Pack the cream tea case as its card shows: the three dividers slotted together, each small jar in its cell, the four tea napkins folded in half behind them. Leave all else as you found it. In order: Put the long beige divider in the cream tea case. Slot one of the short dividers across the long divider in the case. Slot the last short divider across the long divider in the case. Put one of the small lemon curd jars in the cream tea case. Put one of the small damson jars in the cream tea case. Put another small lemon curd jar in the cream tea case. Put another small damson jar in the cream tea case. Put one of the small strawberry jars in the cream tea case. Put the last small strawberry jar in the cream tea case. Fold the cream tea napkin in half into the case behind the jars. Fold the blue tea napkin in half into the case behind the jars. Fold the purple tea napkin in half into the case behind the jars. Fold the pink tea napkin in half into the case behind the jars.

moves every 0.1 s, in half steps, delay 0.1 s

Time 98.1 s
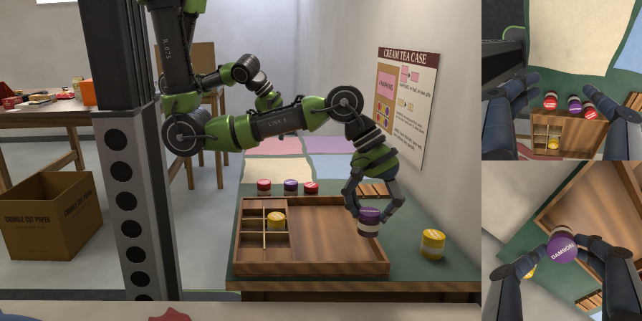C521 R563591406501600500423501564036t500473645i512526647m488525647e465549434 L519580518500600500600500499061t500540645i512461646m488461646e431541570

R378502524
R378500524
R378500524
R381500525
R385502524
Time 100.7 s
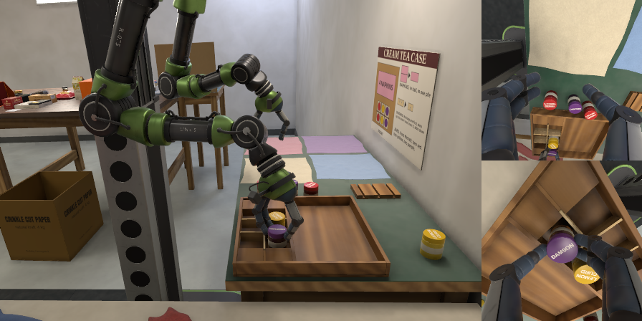C521 R517606416500600500423500564036t500473645i512526647m488525647e417539444 L519580518500600500600500499061t500540645i512461646m488461646e431541569

hold
hold
R498504498
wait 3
Rt500506499i500495499m500495499
Rt500501500i500499500m500499500
Rt500499500i500502500m500502500
Rt500497500i500503500m500503500
Rt500496500i500504500m500504500
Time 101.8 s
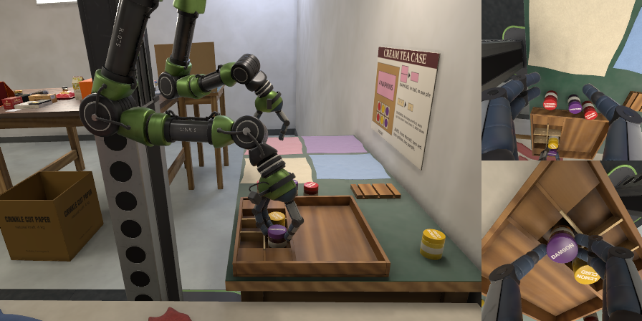C521 R517606415500600500423500564039t500471645i512527647m488527647e417539444 L519580518500600500600500499061t500540645i512461646m488461646e431541569

Rt500494500i500506500m500506500
Rt500496500
hold
hold
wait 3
R498492500t500498500i500502500m500502500
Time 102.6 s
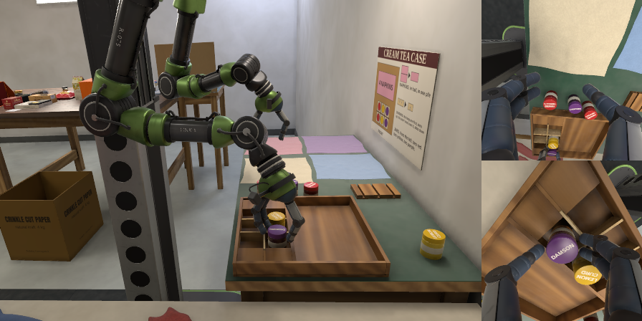C521 R517607415500600500423500564050t500466645i512533647m488533647e417539444 L519580518500600500600500499061t500540645i512461646m488461646e431541569

R498482500
R498464500
R500452500
R516448499
R536452496
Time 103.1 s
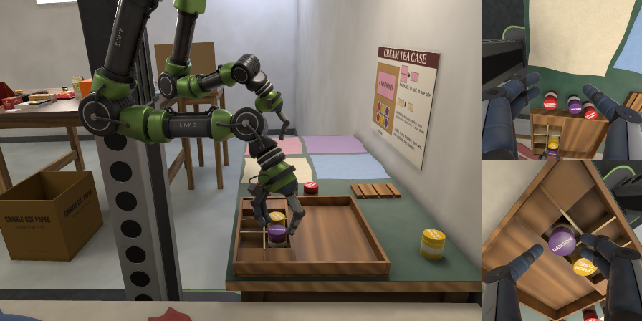C521 R517601415500600500423500564054t500464645i512535647m488535647e416539444 L519580518500600500600500499061t500540645i512461646m488461646e431541569

R564468493
R586486490
R602498491
R612502489
R616502490
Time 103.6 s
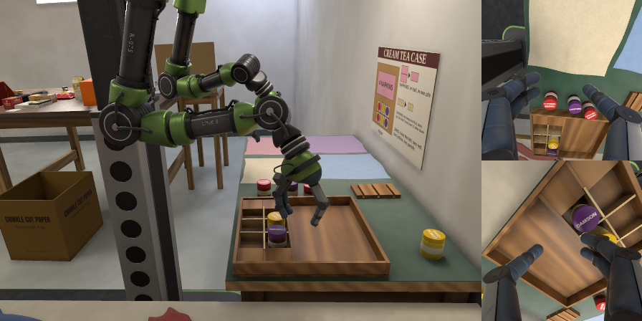C521 R532596414500600500423500564054t500464645i512535647m488535647e428544441 L520580518500600500600500499061t500540645i512461646m488461646e431541569

R618502489
R618502489
R618502489
R618502489
R618502489
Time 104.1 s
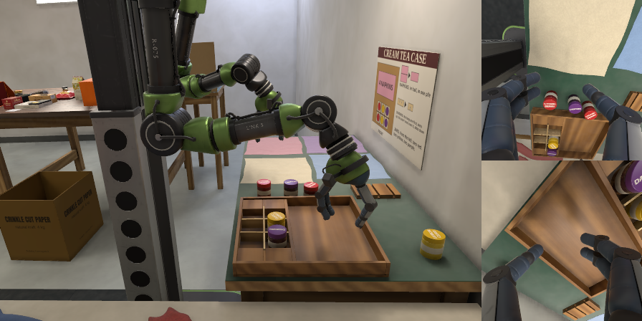C521 R556596412500600500423500564054t500464645i512535647m488535647e452549436 L519580518500600500600500499061t500540645i512461646m488461646e431541570

R618502489
R618502489
R616502490
R614500490
R608500489
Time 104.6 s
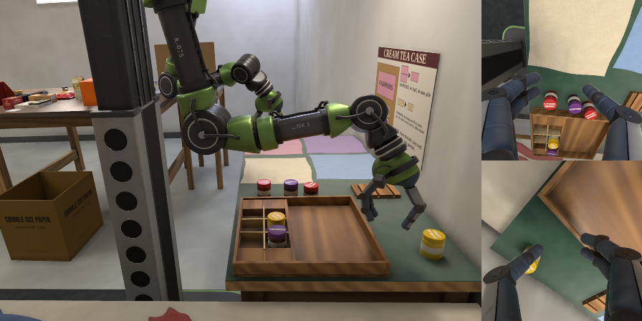C521 R582597410500600500423500564054t500464645i512535647m488535647e481547432 L520580518500600500600500499061t500540645i512461646m488461646e431541570

R600500491
R586500492
R572500493
R552500495
R536500496
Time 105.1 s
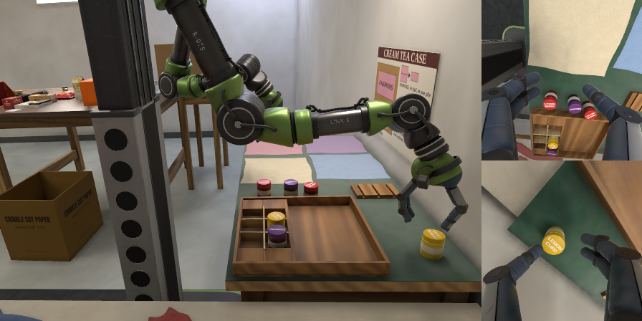C521 R599597408500600500423500564054t500464645i512535647m488535647e495542430 L520580518500600500600500499061t500540645i512461646m488461646e431541570

R520500498
hold
hold
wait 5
R496498501
hold
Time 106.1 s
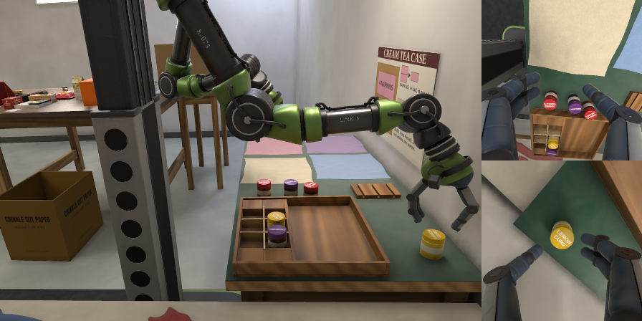C521 R603597408500600500423500564054t500464645i512535647m488535647e500540430 L519580518500600500600500499061t500540645i512461646m488461646e431541570

hold
hold
R498508500
R498518500
R498528500
R498536500
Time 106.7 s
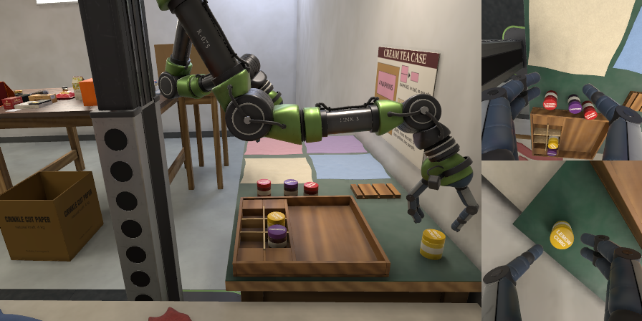C521 R603598408500600500423500564054t500464645i512535647m488535647e500540430 L519580518500600500600500499061t500540645i512461646m488461646e431541570

R498540500
R496540501
R496534501
R496528501
R496518499
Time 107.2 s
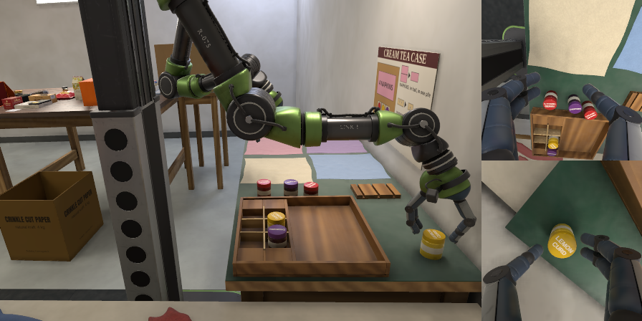C521 R603605408500600500423500564054t500464645i512535647m488535647e501539430 L520580518500600500600500499061t500540645i512461646m488461646e431541570

hold
hold
R496502501
hold
hold
Rt500505500i500495500m500495500
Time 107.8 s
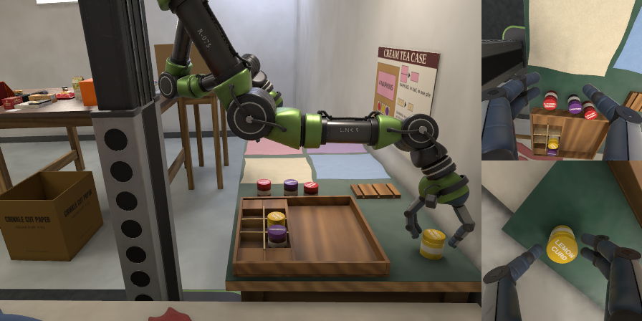C521 R603608408500600500423500564054t500464645i512535647m488535647e501539430 L519580518500600500600500499061t500540645i512461646m488461646e431541570

hold
Ri500495500m500495500
Rt500504500i500495500m500495500
Rt500504500i500495500m500495500
Rt500504500i500495500m500495500
Rt500499500i500495500m500495500
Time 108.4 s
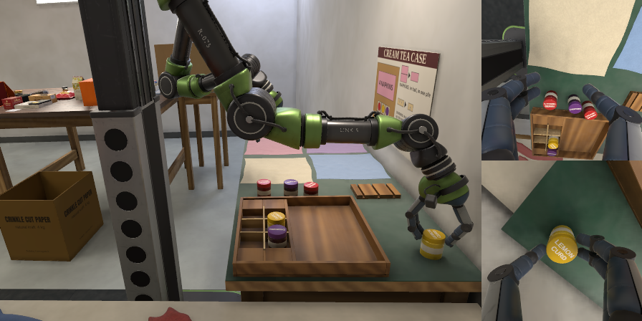C521 R603608408500600500423500564041t500470645i512528647m488528647e501539430 L519580518500600500600500499061t500540645i512461646m488461646e431541570

Rt500501500i500499500m500499500
Rt500506499i500496499m500496499
Rt500512497i500493498m500494498
Rt500514496i500491497m500491497
Ri500491497m500491497
Rt500513497i500489497m500489497
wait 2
R498490500
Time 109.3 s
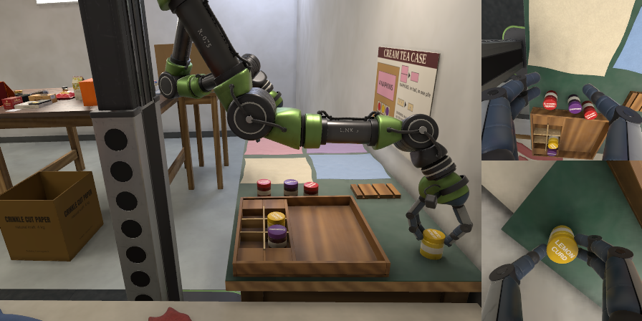C521 R603608408500600500423500564036t500473645i512526646m488526646e501539430 L519580518500600500600500499061t500540645i512461646m488461646e431541570

R498478500
R498462500
R496448499
R496436499
R494430501
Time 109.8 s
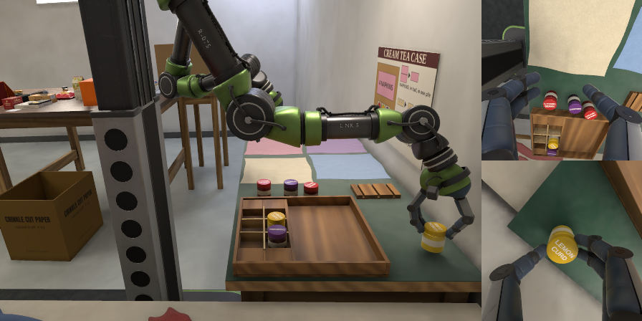C521 R603602408500600500423500564036t500473645i512526646m488526646e501540430 L520580518500600500600500499061t500540645i512461646m488461646e431541570

R480432504
R463442510
R435460514
R412478521
R395492524
